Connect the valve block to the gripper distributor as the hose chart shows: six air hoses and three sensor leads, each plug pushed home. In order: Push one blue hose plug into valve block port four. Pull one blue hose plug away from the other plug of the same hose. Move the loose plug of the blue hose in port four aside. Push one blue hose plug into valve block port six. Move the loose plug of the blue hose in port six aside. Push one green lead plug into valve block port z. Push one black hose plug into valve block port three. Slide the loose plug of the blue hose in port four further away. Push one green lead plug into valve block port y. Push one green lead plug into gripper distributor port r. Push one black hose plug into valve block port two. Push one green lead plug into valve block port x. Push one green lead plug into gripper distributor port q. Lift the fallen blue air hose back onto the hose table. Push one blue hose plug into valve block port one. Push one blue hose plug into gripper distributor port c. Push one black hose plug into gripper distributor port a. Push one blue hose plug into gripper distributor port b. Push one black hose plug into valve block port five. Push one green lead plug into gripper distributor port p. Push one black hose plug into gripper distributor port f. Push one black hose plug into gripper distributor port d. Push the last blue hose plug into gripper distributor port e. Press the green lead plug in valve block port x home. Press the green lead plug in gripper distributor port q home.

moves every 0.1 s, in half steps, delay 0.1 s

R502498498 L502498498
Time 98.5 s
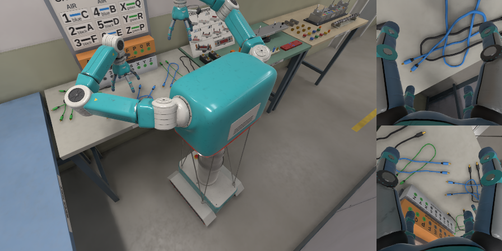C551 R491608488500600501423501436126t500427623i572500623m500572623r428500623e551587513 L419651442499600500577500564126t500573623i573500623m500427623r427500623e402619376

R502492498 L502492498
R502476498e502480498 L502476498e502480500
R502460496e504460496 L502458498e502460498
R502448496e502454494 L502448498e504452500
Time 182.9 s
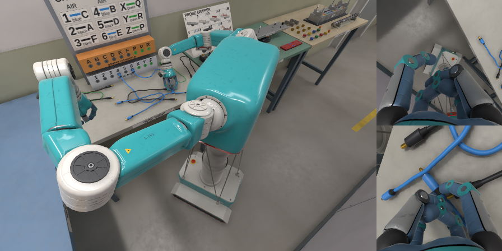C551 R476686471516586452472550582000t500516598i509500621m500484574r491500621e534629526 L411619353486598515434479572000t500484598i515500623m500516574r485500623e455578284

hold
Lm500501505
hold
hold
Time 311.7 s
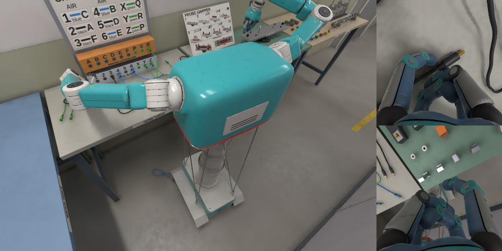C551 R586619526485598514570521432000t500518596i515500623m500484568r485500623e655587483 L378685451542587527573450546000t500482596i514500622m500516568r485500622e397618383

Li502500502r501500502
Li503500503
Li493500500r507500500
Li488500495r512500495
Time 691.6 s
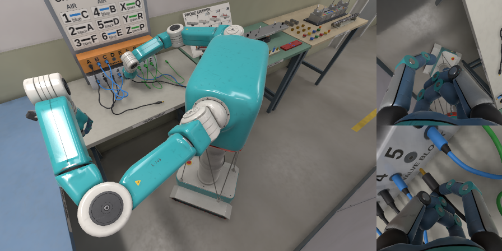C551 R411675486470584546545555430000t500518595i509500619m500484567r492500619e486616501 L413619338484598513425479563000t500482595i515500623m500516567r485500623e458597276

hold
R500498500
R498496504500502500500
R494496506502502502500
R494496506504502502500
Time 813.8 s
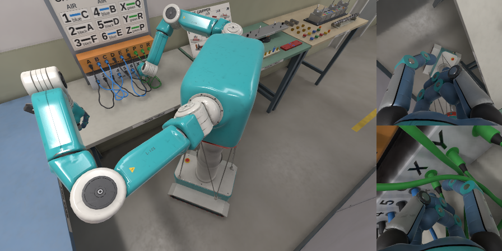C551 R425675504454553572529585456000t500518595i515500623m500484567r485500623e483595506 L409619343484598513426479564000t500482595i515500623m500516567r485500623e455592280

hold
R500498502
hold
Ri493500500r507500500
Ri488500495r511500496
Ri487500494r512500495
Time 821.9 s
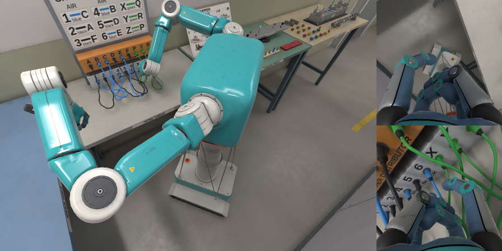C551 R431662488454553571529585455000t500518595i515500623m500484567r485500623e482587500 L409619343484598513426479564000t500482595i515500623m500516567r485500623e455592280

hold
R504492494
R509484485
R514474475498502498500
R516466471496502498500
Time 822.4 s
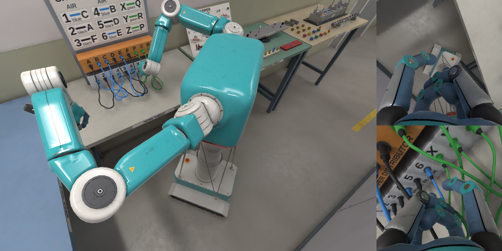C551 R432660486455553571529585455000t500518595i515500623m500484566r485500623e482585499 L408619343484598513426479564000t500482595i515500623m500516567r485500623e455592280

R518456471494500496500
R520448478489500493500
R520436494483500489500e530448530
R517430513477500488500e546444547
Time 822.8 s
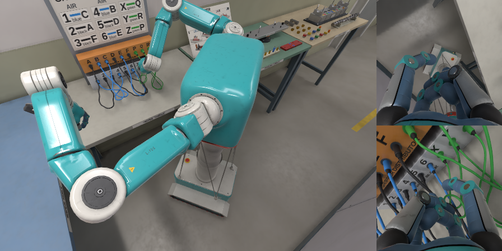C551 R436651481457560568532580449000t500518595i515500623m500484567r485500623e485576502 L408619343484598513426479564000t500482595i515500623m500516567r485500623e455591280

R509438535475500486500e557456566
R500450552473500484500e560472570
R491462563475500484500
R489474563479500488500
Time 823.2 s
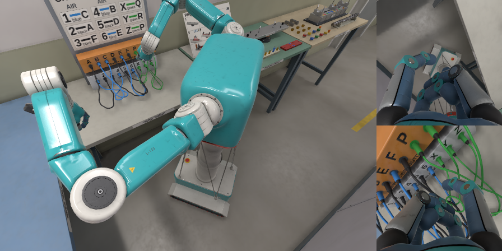C551 R437639489465576555540565436000t500518595i515500623m500484567r485500623e498569516 L408619343484598513426479564000t500482595i515500623m500516567r485500623e455591280

R490482551483500491500
R493486535489500493500
R497492516496500496500
hold
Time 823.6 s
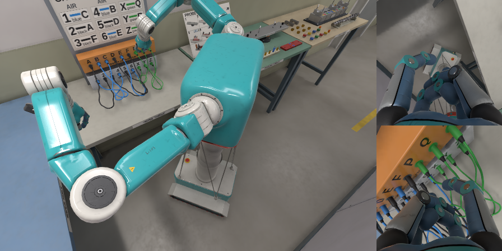C551 R435636499471583547544555429000t500518595i515500623m500484567r485500623e503570521 L409619344484598513426479564000t500482595i515500623m500516567r485500623e455591280

R502498500
hold
R502500502
R503504508
R503508516
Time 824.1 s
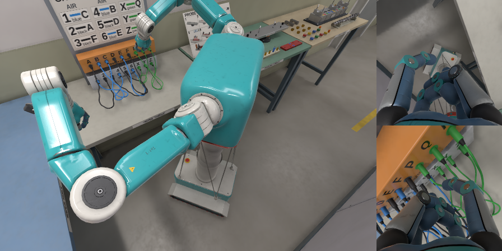C551 R435636500471584546545555429000t500518595i515500623m500484567r485500623e503570522 L408619343484598513426479564000t500482595i515500623m500516566r485500623e455591280

R504514526
R504520530
R502522530
R502520528
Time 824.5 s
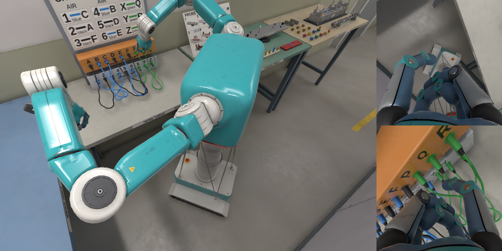C551 R435640504471584546545555429000t500518595i515500623m500484566r485500623e505572525 L409619343484598513426479564000t500482595i515500623m500516567r485500623e455591280

R500518524
R499518518
R497516512
R497514510
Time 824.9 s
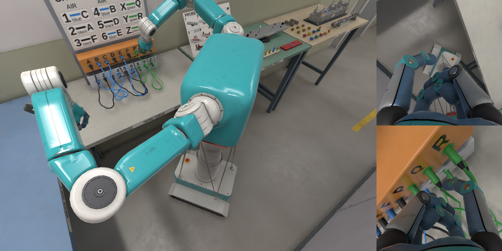C551 R435645510471584546545555429000t500518595i515500623m500484567r485500623e506575527 L409619343484598513426479564000t500482595i515500623m500516567r485500623e455591280

R496512506
R498508504
R500502502
hold
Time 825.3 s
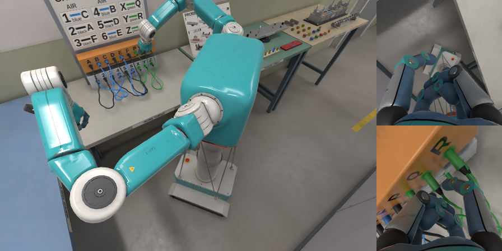C551 R434648512471584546545555429000t500518595i515500623m500484566r485500623e505577528 L408619343484598513426479564000t500482595i515500623m500516567r485500623e455591280

hold
Ri488500495r512500495
hold
Ri488500495r512500495
Ri488500495r511500495
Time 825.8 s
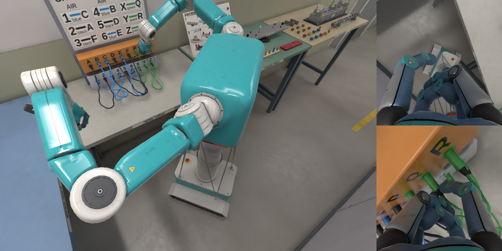C551 R434648512471584546545555429000t500518595i509500621m500484567r491500621e505577528 L408619343484598513426479564000t500482595i515500623m500516567r485500623e455591280

Ri488500494r512500494
R500498500
hold
hold
hold
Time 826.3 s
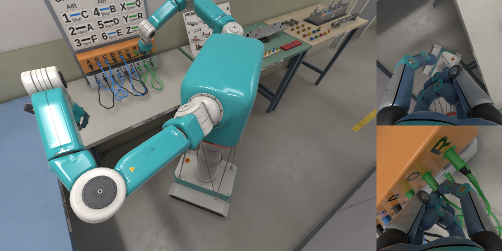C551 R434648512471584546545555429000t500518595i508500621m500484567r492500621e505577528 L409619343484598513426479564000t500482595i515500623m500516567r485500623e455591280

Ri487500492r513500493
Ri486500491r514500491
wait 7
R498498504
R497496508
R495496510
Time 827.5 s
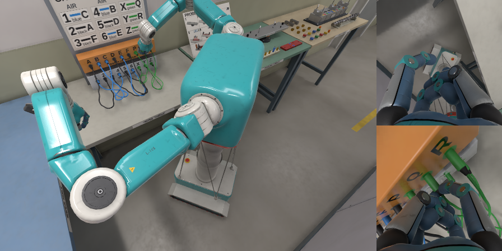C551 R434648512471584546545555429000t500518595i508500621m500484567r492500621e505577528 L409619343484598513426479564000t500482595i515500623m500516567r485500623e455591280

R493498515
R491498515
R491498517
hold
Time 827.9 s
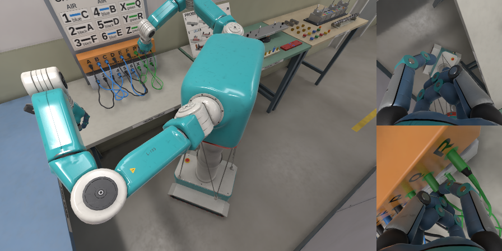C551 R433648512471584546545554429000t500518595i508500621m500484567r492500621e505577528 L409619343484598514426479564000t500482595i515500623m500516567r485500623e455591280

hold
R497500510
R500500504e502492498
R502500498
R504500496
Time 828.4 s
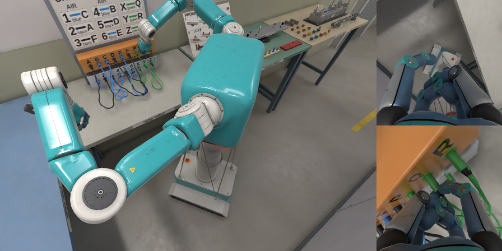C551 R434648512471584546545555429000t500518595i508500621m500484566r492500621e505576527 L409619343484598513426479564000t500482595i515500623m500516567r485500623e455592280

R504500496
R504498496
hold
hold
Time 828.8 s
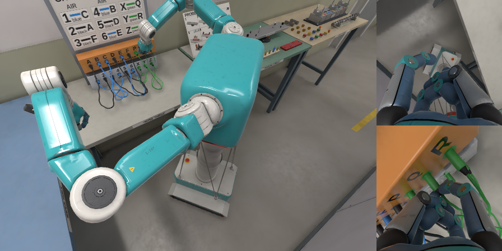C551 R434648512471584547545555429000t500518595i508500621m500484567r492500621e505576527 L408619344484598513426479564000t500482595i515500623m500516567r485500623e455591280

Ri507500500r493500500
hold
Ri507500500r493500500
Ri508500500r492500500
Ri503500501r497500501
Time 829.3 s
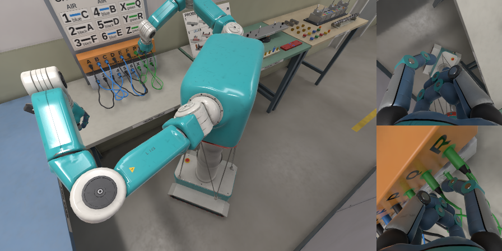C551 R434648511471584546545555429000t500518595i515500621m500484567r485500621e505576527 L408619343484598513426479564000t500482595i515500623m500516567r485500623e455592280

Ri500500502r499500502
Rr502500502
hold
hold
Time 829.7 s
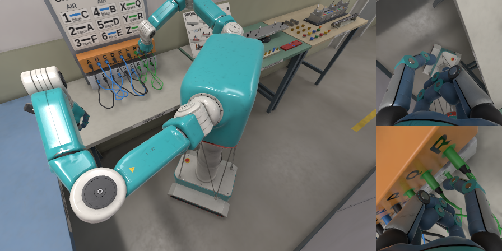C551 R434648511471584546545555429000t500518595i516500623m500484567r484500623e505576527 L409619343484598513426479564000t500482595i515500623m500516567r485500623e455592280

hold
hold
R504488496
R509476489
R519458484498494500500
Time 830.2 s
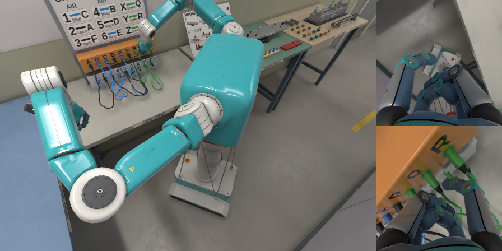C551 R435646510471584546545555429000t500518595i515500623m500484567r485500623e506575527 L408619343484598513426479564000t500482595i515500623m500516567r485500623e455592280

R531446488496486498500
R547444508491472493500
R558450530487458489500
R565458541485452487500
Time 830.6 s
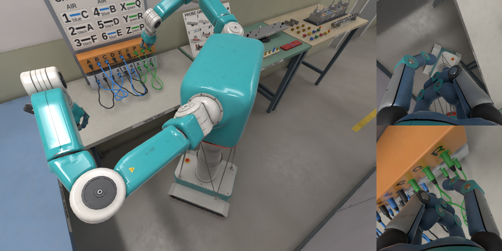C551 R444635512467588535561548437000t500518595i515500623m500484566r485500623e520570534 L408619343484598513426479564000t500482595i515500623m500516567r485500623e455592280

R568460543487450487500
R568462543489448487500
R568464543491448485500
R568464543493450483500
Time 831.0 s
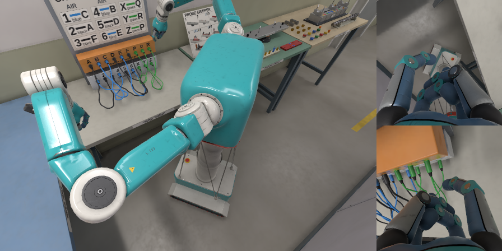C551 R458627521467593514585536462000t500518595i515500623m500484567r485500623e543571542 L409619343484598513426479564000t500482595i515500623m500516566r485500623e455592280

R568464543493450483500
R569466541495450482500
R569470535497456484500
R558480522499472490500
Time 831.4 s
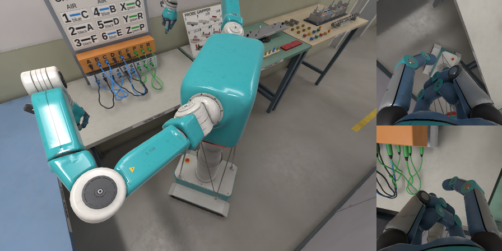C551 R471621529476597502596524490000t500518595i515500623m500484567r485500623e555573543 L409619343484598513426479564000t500482595i515500623m500516567r485500623e455592280

R545490507502486496500
R524496500
R508498499
hold
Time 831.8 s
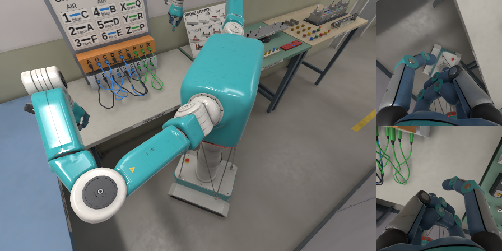C551 R479619531479598500598521499000t500518595i515500623m500484567r485500623e563574543 L409619343484598513426479564000t500482595i515500623m500516567r485500623e455592280

hold
hold
hold
hold
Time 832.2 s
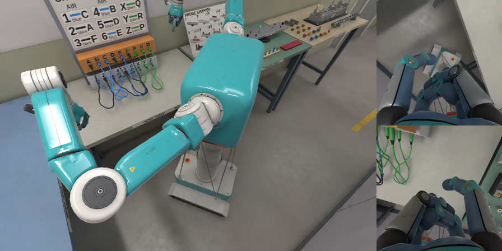C551 R479619531479598500598521499000t500518595i515500623m500484567r485500623e563574543 L409619343484598513426479564000t500482595i515500623m500516567r485500623e455591280

hold
hold
hold
hold
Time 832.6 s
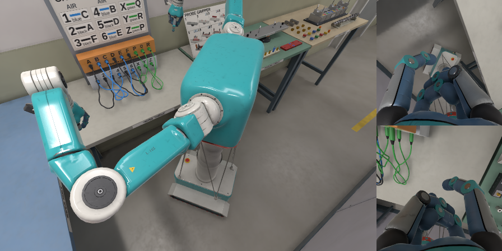C551 R479619531479598500598521499000t500518595i515500623m500484567r485500623e563574543 L409619343484598513426479564000t500482595i515500623m500516567r485500623e455591280

done
